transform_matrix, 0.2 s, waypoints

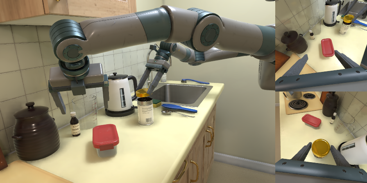R 620 340 1088, 30 54 -79, 88 -48 0, 84. L 613 748 1140, 42 -47 -78, -74 -67 1, 119. Camera 164 1175 1339, 49 -83 -26, -87 -49 -6
right matrix: 0.373 0.879 0.296 0.620 0.692 -0.476 0.543 0.340 0.618 0.002 -0.786 1.088; gripper: 0.084
left matrix: 0.522 -0.744 0.418 0.613 -0.575 -0.668 -0.471 0.748 0.630 0.005 -0.777 1.140; gripper: 0.119

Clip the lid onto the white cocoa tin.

right matrix: 0.374 0.879 0.296 0.620 0.691 -0.476 0.543 0.340 0.618 0.001 -0.786 1.070; gripper: 0.068
left matrix: 0.522 -0.743 0.418 0.613 -0.575 -0.669 -0.471 0.748 0.630 0.005 -0.777 1.140
